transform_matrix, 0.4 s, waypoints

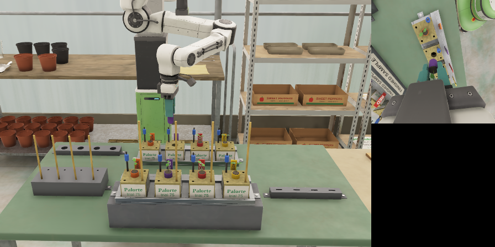R 628 156 210, 0 -1 -100, -99 15 0, 23. Base. Camera 1903 263 738, -91 -3 -41, -4 100 0
matrix: -0.145 -0.989 0.001 0.628 -0.989 0.145 -0.006 0.156 0.006 -0.001 -1.000 0.210; gripper: 0.023
base: 0.000 0.000 0.000

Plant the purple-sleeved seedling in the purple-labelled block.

matrix: -0.165 -0.986 0.004 0.629 -0.986 0.165 0.002 0.174 -0.003 -0.003 -1.000 0.152; gripper: 0.021
